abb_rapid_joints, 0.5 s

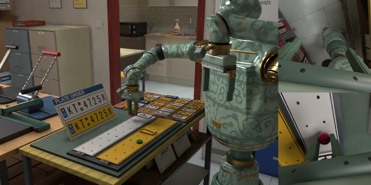R joints 78 74 -90 113 -128 91 -21, 397 -373 77, 0 0 -100, 56 -83 0, 26. L joints 139 59 -107 119 160 -121 100, 364 266 357, 0 0 -100, 0 -100 0, 110. Torso joints 373. Base. Camera 946 1026 629, -37 -89 -28, -92 39 -1
T_ROB_R: MoveAbsJ [77.8,73.6,-89.8,112.6,-128.1,90.9,-20.6], vmax, fine, tool0;
T_ROB_R: g_MoveTo 26.3;
T_ROB_L: MoveAbsJ [138.5,58.9,-107.1,118.8,160.2,-120.8,99.9], vmax, fine, tool0;
T_ROB_L: g_MoveTo 110.0;
Set_torso [373.2];
Set_base [0.0,0.0,0.0];

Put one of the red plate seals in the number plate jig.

T_ROB_R: MoveAbsJ [81.4,47.7,-89.2,87.6,-127.8,95.2,-22.1], vmax, fine, tool0;
T_ROB_R: g_MoveTo 0.0;
Set_base [0.2,0.1,0.0];
